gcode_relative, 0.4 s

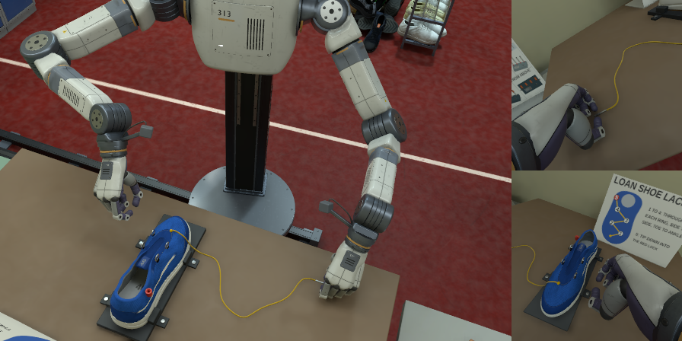R 607 -185 996, 9 38 -92, 97 -23 0, 4, tips 17 33 106, 18 61 107, 6 43 74, -10 40 67, -21 39 60. L 670 279 875, -4 -21 -98, -97 23 -1, 4, tips 17 -33 106, 18 -61 108, 6 -43 74, -10 -40 67, -21 -39 60. Base. Camera 1253 139 1945, -65 -5 -76, -12 99 4

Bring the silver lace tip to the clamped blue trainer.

T1 G91 G1 X0.0 Y0.0 Z0.0 A0.0 B0.0 C0.0 S4.2
T2 G91 G1 X0.0 Y0.5 Z-0.1 A0.0 B0.0 C0.0 S0.0
T2 M100 (thumb) 0.0 -5.0 -0.2
T2 M100 (index) 0.6 7.4 -0.2
